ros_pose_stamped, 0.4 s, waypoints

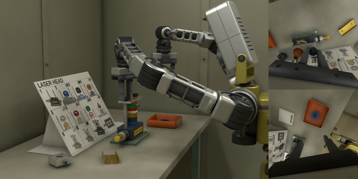R 409 -197 232, 0 0 -100, -85 -53 0, 70. L 493 65 187, 0 -1 -100, 43 90 -1, 26. Base. Camera -50 1498 441, 33 -93 -14, -94 -33 0
right_pose: {position: {x: 0.4086, y: -0.1973, z: 0.2316}, orientation: {x: 0.875, y: -0.485, z: 0.001, w: 0.001}}
right_gripper: {position: 0.0696}
left_pose: {position: {x: 0.4927, y: 0.0651, z: 0.1868}, orientation: {x: 0.219, y: 0.976, z: -0.005, w: 0.000}}
left_gripper: {position: 0.0265}
base: {forward: 0.0000, left: 0.0000, turn_left: 0.000}

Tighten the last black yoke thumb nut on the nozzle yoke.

right_pose: {position: {x: 0.4086, y: -0.1970, z: 0.2315}, orientation: {x: 0.875, y: -0.485, z: 0.001, w: 0.001}}
left_pose: {position: {x: 0.4925, y: 0.0659, z: 0.1858}, orientation: {x: 0.223, y: 0.975, z: -0.001, w: -0.002}}
left_gripper: {position: 0.0423}
